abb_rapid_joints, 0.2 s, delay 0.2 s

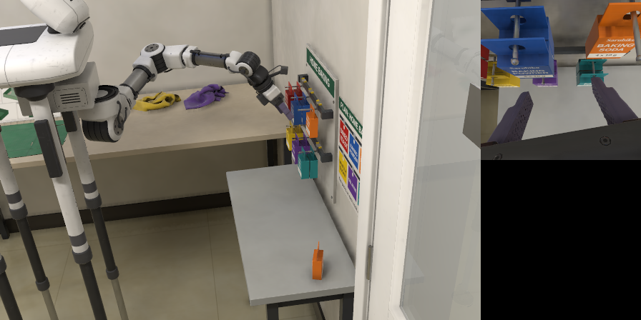R joints -65 106 87 103 -85 -64 127, 840 105 354, 53 -1 -85, 15 -98 11, 74. Torso joints 676. Base. Camera 506 -1520 1093, 9 87 -48, 99 -14 -7
MoveAbsJ [-65.5,105.9,86.9,102.8,-85.4,-64.3,126.8], vmax, fine, tool0;
g_MoveTo 74.1;
Set_torso [676.2];
Set_base [0.0,0.0,0.0];

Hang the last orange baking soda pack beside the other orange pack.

MoveAbsJ [-52.6,107.0,89.9,100.7,-87.3,-70.0,87.9], vmax, fine, tool0;
g_MoveTo 74.7;
